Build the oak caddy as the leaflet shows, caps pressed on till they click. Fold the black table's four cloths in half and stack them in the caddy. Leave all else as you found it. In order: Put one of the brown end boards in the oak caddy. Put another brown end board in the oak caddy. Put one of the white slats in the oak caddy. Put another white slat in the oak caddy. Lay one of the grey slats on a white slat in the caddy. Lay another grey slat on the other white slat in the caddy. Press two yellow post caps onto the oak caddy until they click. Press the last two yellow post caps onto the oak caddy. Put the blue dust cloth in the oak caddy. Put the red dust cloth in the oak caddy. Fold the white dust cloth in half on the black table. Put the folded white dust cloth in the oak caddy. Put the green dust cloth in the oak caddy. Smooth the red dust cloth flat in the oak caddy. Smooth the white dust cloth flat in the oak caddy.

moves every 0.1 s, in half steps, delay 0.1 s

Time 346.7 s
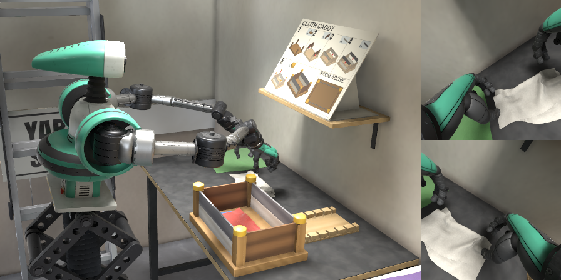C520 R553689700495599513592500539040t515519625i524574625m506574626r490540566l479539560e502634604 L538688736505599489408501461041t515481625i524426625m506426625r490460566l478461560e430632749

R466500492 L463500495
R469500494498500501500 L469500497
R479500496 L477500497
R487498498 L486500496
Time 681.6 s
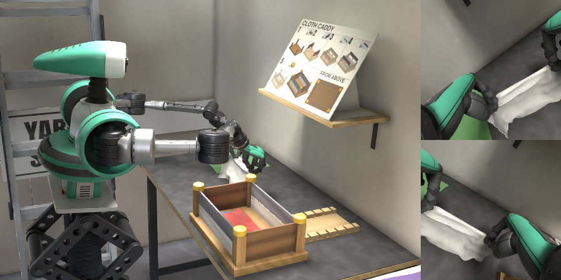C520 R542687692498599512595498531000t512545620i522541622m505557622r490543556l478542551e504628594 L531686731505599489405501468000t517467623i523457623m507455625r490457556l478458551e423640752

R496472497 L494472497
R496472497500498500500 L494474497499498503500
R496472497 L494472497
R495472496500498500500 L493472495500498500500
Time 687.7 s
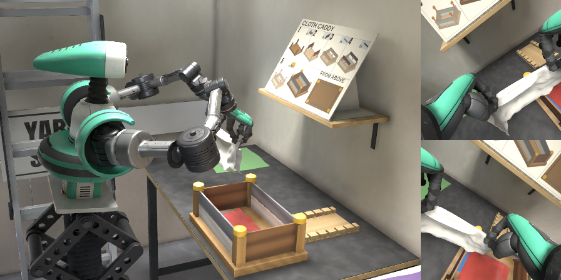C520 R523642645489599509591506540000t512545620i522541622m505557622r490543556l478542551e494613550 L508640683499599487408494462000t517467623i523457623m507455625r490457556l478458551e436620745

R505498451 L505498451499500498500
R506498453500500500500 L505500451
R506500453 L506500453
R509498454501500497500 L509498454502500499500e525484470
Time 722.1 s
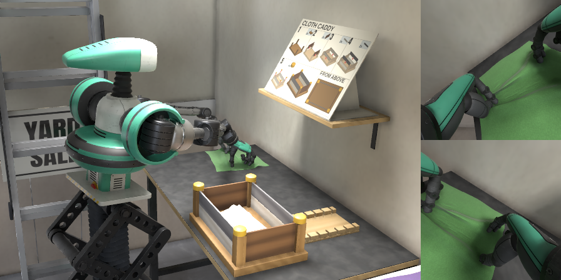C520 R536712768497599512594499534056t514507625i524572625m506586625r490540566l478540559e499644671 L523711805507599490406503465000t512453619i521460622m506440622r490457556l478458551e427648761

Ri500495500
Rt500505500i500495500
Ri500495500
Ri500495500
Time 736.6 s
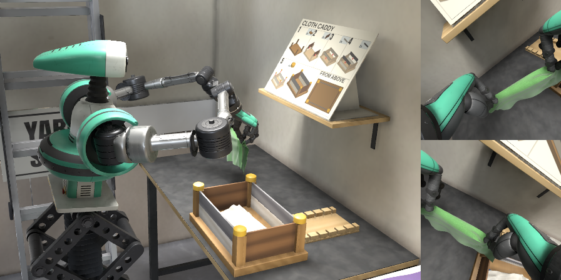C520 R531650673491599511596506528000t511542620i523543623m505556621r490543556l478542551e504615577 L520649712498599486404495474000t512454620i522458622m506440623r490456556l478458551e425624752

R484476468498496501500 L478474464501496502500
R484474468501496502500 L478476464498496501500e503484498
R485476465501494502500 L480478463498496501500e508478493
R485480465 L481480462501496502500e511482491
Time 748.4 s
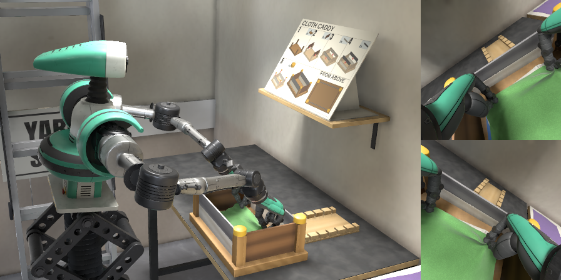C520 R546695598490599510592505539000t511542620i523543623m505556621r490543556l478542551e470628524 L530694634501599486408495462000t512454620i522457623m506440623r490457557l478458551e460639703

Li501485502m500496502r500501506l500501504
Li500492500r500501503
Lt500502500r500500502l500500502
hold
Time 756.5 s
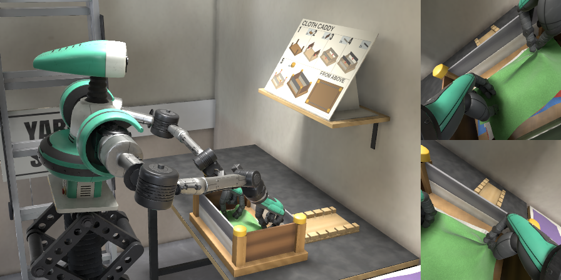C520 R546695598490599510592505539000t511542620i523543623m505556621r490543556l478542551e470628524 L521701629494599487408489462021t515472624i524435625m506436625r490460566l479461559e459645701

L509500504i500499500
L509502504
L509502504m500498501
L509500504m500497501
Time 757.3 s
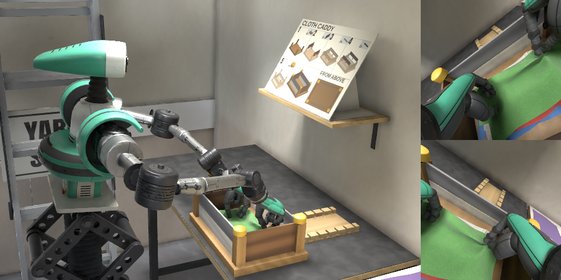C520 R546695598490599510592505539000t511542620i523543623m505556621r490543556l478542551e470628524 L524702630494599487408489462022t515472624i524435625m507435625r490460566l479461559e459645700

hold
L500498500m500498502
L501496502
hold
L500498500i500500499
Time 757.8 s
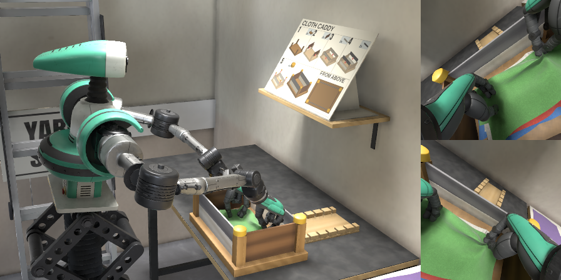C520 R546695598490599510592505539000t511542620i523543623m505556621r490543556l478542551e470628524 L524701630494599487408489462022t515472624i524434626m506434626r490460566l479461559e459645700

L503498501
L505498502i500501500
L509500504m500499500
L512500505
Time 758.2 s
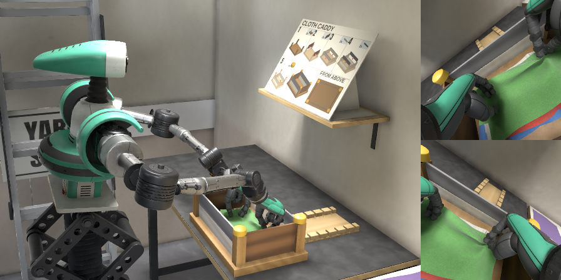C520 R546695598490599510592505539000t511542620i523543623m505556621r490543556l478542551e470628524 L525701630494599487408489462022t515472624i524434625m506434626r490460566l479461559e459645700

L512500505
L512498505m501499500
L509498504
L506500503m501499499
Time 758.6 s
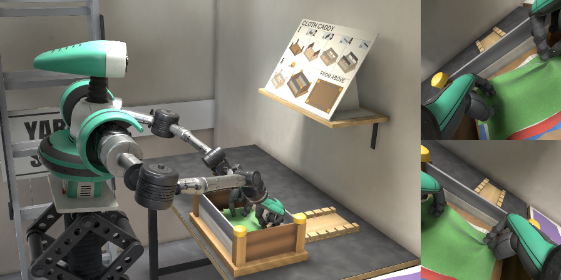C520 R546695598490599510592505539000t511542620i523543623m505556621r490543556l478542551e470628524 L528701631494599487408489462022t515472624i524435626m506434626r490460566l479461559e459645699

Lm500500499
Lm499501500
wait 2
L498496501500502500500i500499500
L497490502499504498500
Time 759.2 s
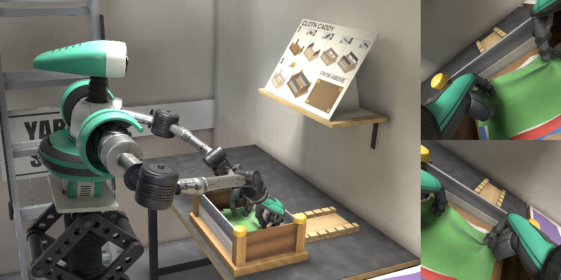C520 R546695598490599510592505539000t511542620i523543623m505556621r490543556l478542551e470628524 L528701632494599487408489462022t515472624i524435626m506435625r490460566l479461559e459645699

L497484502496506497500
L494480501495508496500
L492478502496510497500
L491476500496510500500
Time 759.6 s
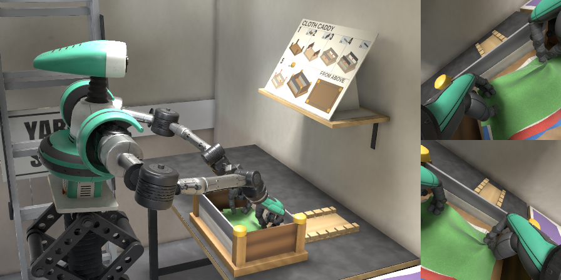C520 R546695598490599510592505539000t511542620i523543623m505556621r490543556l478542551e470628524 L528698632495599485406491467022t515472624i524434626m506435626r490460566l479461559e459644702

L492476498497512504500
L490476494500512504500
L487478493501512506500
L487480493503512510500
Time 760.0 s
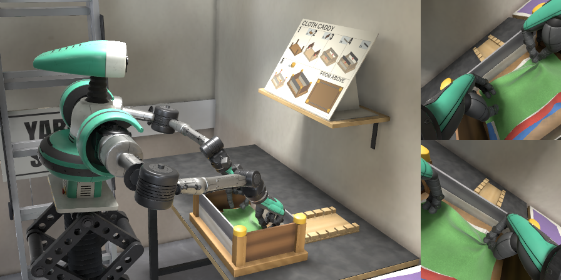C520 R546695598490599510592505539000t511542620i523543623m505556621r490543556l478542551e470628524 L526693631493598484404489475022t515472624i524434626m506435626r490460566l479461559e459642705

L488480495503514510500
L487480493503514510500e506480494
L486484492504512511500e507474492
L488486491504512511500e508476489
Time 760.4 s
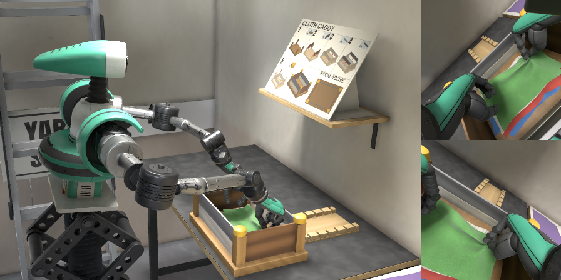C520 R546695598490599510592505539000t511542620i523543623m505556621r490543556l478542551e470627524 L523688630484598487403482485022t515472624i524434626m506435626r490460566l479461559e460639705

L490488494505512509500e506478490
L491488496504508507500e505480493
L494490497501506506500e503486494
L496496497500504504500
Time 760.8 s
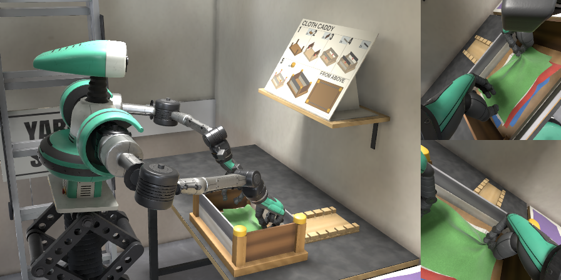C520 R546695598490599510592505539000t511542620i523543623m505556621r490543556l478542551e470627524 L520686629477597492403476492022t515472624i524434626m506435626r490460566l479461559e461634703

L497496499501502502500
hold
L500500500
hold
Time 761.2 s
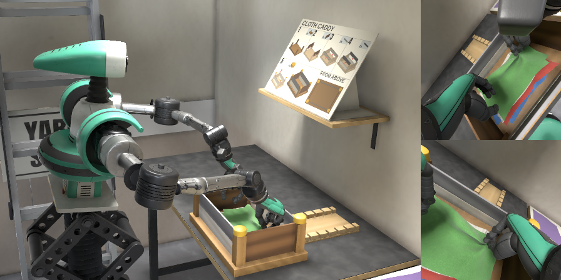C520 R546695598490599510592505539000t511542620i523543623m505556621r490543556l478542551e470627524 L519685628475596493404474493022t515472624i524434626m506435626r490460566l479461559e461634702

hold
Lt515494500i501487501m501495502r500501501
Lt538477492i503464498m501472505r500502514l500501504
Lt549459477i503437483m500439496r496477546l496493529
Lt536446462i502440474m498428481r492425548l487459544
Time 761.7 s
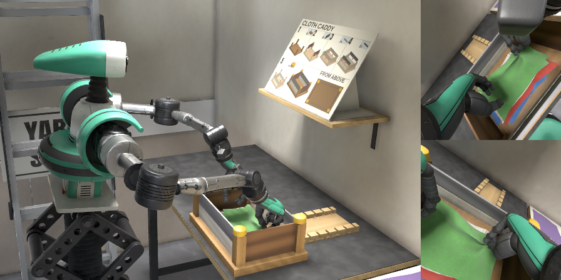C520 R546695598490599510592505539000t511542620i523543623m505556621r490543556l478542551e470627524 L519685628475596493404474493031t542459622i526410626m507417630r490462575l479462562e461634702

Lt504444456i500460475m497442472r492396513l478424525
Lt493463469r496419485l483425497
Lt490482485i499498498m499493493r500472486l495460486
Lt494498500i496508507m500506505r501497498l500490492
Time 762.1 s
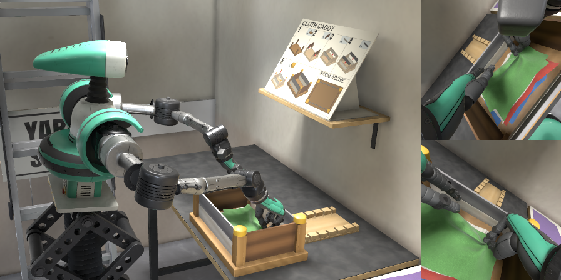C520 R546695598490599510592505539000t511542620i523543623m505556621r490543556l478542551e470627524 L519685628475596493404474493031t562399575i527358599m504348604r482361603l459386593e461634702

Lt496513510i491537525m499546522r501521513l501507505
Lt490528514i491569526m500590505r504570511l506538513
Lt479540509i494576516m502594467r507593476l515571494
Lt467545496i499557502m503559450r506572451l516567466
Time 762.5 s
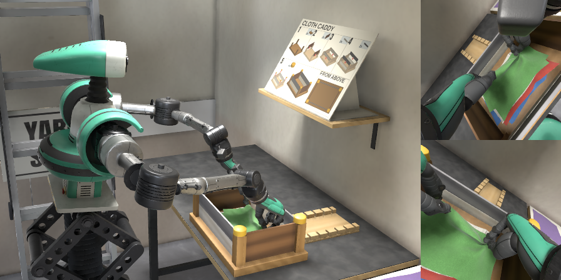C520 R546695598490599510592505539000t511542620i523543623m505556621r490543556l478542551e470627524 L519685628475596493404474493000t552416587i517410628m503420622r485410620l464407603e461634702

Lt475533493m502518463r504529453l506538460
Lt486518495i501508498r501504479l504509473
Lt494506497i501505499m500501496r500500493l504500491
Lt499491505i502493502
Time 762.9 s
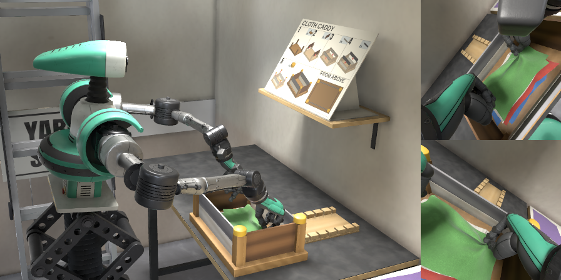C520 R546695598490599510592505539000t511542620i523543623m505556621r490543556l478542551e470627524 L519685628475596493404474493000t523454582i517450625m506456575r490460568l476461562e461634702

Lt499487507
Lt500487507i502495501
Lt498506516i503502500
Lt497521520i503506498
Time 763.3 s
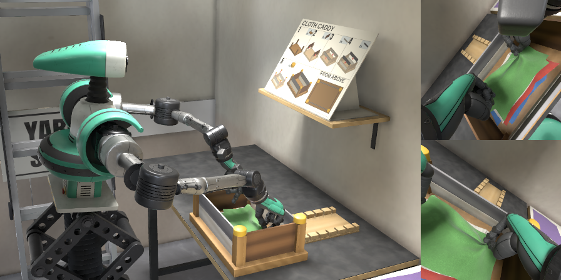C520 R546695598490599510592505539000t511542620i523543623m505556621r490543556l478542551e470627524 L519685628475596493404474493000t522444589i519439628m506457574r490460566l478461561e461634702

Lt500518518i502508498
Lt500517515
Lt500514512i500506498
Lt499514510
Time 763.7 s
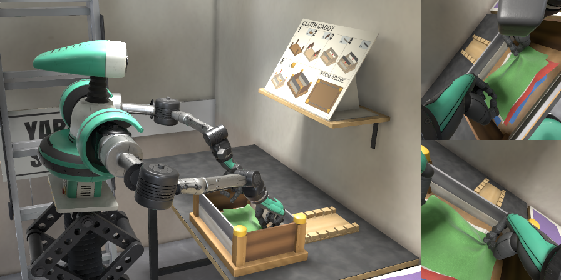C520 R546695598490599510592505539000t511542620i523543623m505556621r490543556l478542551e470627524 L519685628475596493404474493000t521466612i522446626m506457574r490460566l478461561e461634702

Lt498516509
Lt498515507i499502498
Lt498514505
Lt498515503i500502498
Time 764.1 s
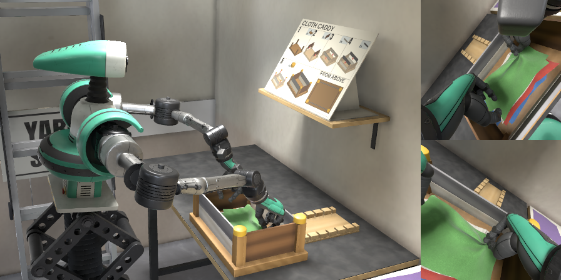C520 R546695598490599510592505539000t511542620i523543623m505556621r490543556l478542551e470627524 L519685628475596493404474493016t519485623i521452623m506457574r490460566l478461561e461634702

Lt497509501i500501498
Lt498513500i500504497
Lt499512499i499505496
Lt499512499i499506496
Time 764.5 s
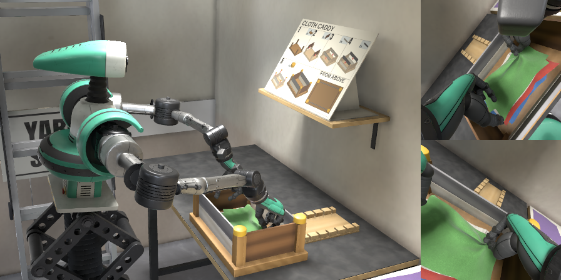C520 R546695598490599510592505539000t511542620i523543623m505556621r490543556l478542551e470627524 L519685628475596493404474493029t516500625i521455620m506457574r490460566l478461561e461634702

Lt499510498i499505496
Li500504496
Li500503496
Lt500501500i500503496
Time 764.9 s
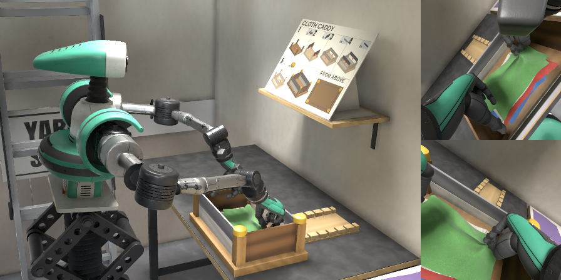C520 R546695598490599510592505539000t511542620i523543623m505556621r490543556l478542551e470627524 L519685628475596493404474493038t515512623i520462615m506457574r490460566l478461561e461634702

Li500503496
Li500503496
Li500502496
Li499502496
Li499502496
Li500502496
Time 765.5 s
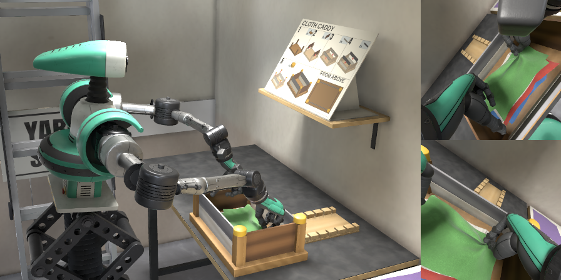C520 R546695598490599510592505539000t511542620i523543623m505556621r490543556l478542551e470627524 L519685628475596493404474493035t515512623i519467606m506457574r490460566l478461561e461634702

L499498498499504498500i500502496
L500500496498508497500i500501496
L498500492497514495500i500501496
L499500489496518493500i500501496
L499498489496518493500i500501495
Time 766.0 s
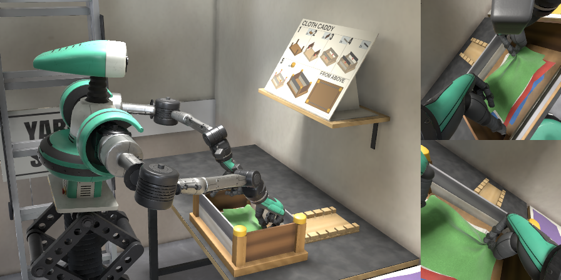C520 R546695598490599510592505539000t511542620i523543623m505556621r490543556l478542551e470627524 L519685628476597493403476498035t515512623i519469602m506457574r490460566l478461561e461634703

L499498489496520493500i500501495
L499500489496520493500i500501495
L499500489495518491500i500500495
L498500488495518491500i500500495
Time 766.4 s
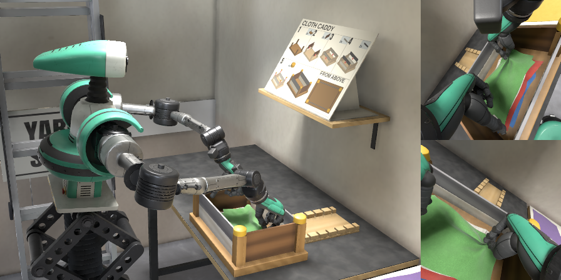C520 R546695598490599510592505539000t511542620i523543623m505556621r490543556l478542551e470627524 L519685625481598494403482515034t515512623i519470595m506457574r490460566l478461561e460635705

L498500488496520493500i500500496
L499500489494520494500i500500495
L500498491494520494500i500500495
L499498489496520493500i500499495
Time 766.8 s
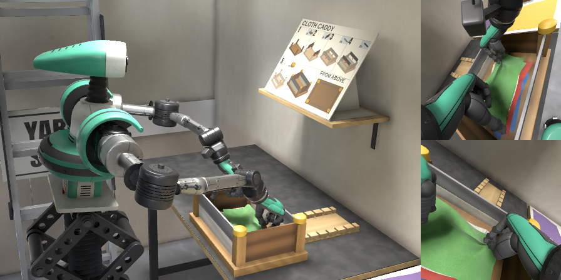C520 R546695597490599510592505539000t511542620i523543623m505556621r490543556l478542551e470627524 L519685622486599493405488529034t515512623i519470589m506457574r490460566l478461561e459637707

L498500488495518491500i500499496
L496502489493518492500i500499496
L497502490494520494500i500499496
L497502490494520494500i500499496e498502508
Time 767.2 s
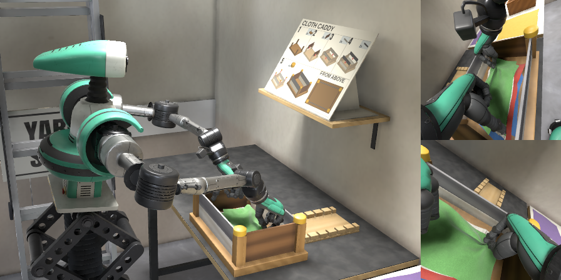C520 R546695598490599510592505539000t511542620i523543623m505556621r490543556l478542551e470627524 L519685620490599491409494541034t515512623i519469583m506457574r490460566l478461561e459639709

L495502491494520494500i500498496
L495502491494520494500i500498496
L493502492495518496500i500498496
L493504492494518497500i501498496
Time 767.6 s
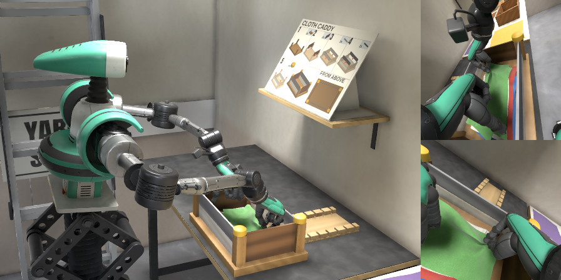C520 R546695598490599510592505539000t511542620i523543623m505556621r490543556l478542551e470628524 L518686618493599488417501556035t515512623i519467577m506457574r490460566l478461561e458640710

L493506492494518497500i501498496
L494506494494516497500
L492504493495516498500
L492506493495516498500
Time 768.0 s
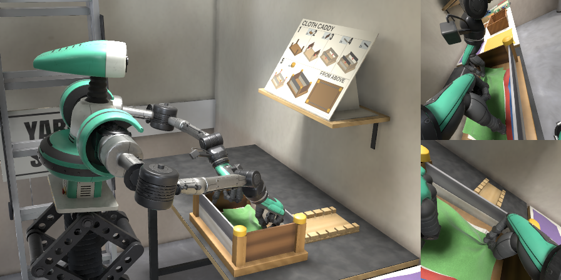C520 R546695598490599510592505539000t511542620i523543623m505556621r490543556l478542551e470628524 L517687616494599485426506567037t515512623i520465572m506457574r490460566l478461561e457643712

L492506493495516498500
L493504495495516498500
L493504495494516497500
L494506494494514497500
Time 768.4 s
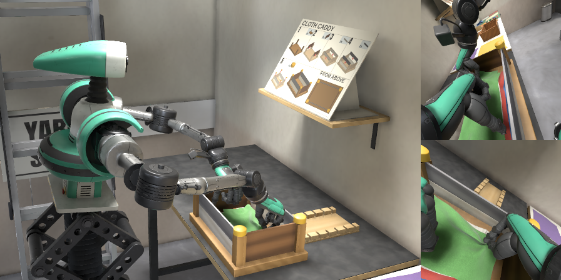C520 R546695598490599510592505539000t511542620i523543623m505556621r490543556l478542551e470628524 L515688614494598482435510575037t515512623i520464572m506457574r490460566l478461561e456645712

L494506494496514497500
L492506493496514497500
L493508495495512498500
L496510497497510499500
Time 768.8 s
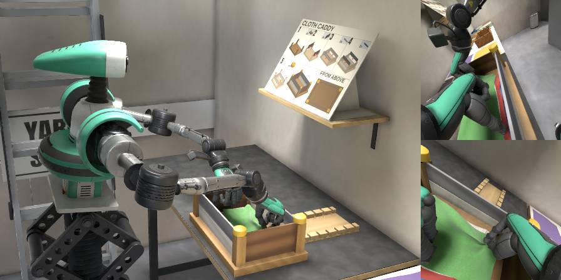C520 R546695598490599510592505539000t511542620i523543623m505556621r490543556l478542551e470628524 L514689613494598479444514581037t515512623i520464572m506457574r490460566l478461561e455648712

L496510497497508499500
L495510496497506499500
L496510497497506499500
L496508497
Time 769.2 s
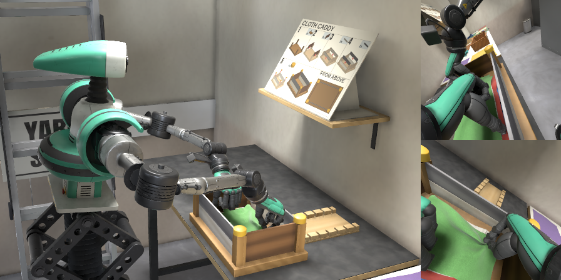C520 R546695598490599510592505539000t511542620i523543623m505556621r490543556l478542551e470628524 L513692612493597477449516584037t515512623i520464572m506457574r490460566l478461561e455650711

L496510497500502500500
L497512499
L498510501
L500508500
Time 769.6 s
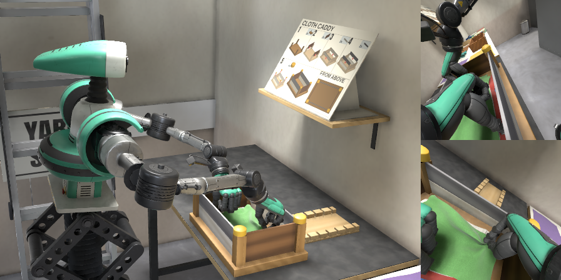C520 R546695598490599510592505539000t511542620i523543623m505556621r490543556l478542551e470628524 L513694612493597477451517585037t515512623i520464572m506457574r490460566l478461561e454652711

L500506500
L497504499
hold
hold
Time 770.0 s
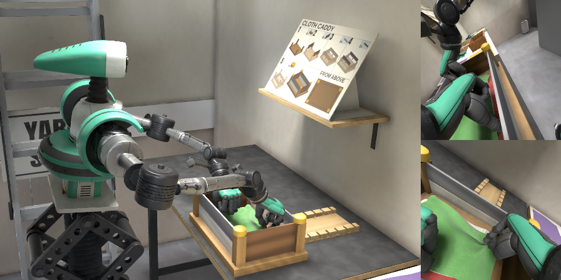C520 R546695598490599510592505539000t511542620i523543623m505556621r490543556l478542551e470628524 L513696612493597477451517585037t515512623i520464572m506457574r490460566l478461561e454653710

hold
L500500500
L500504500
L500508500
L503510501
L503510501
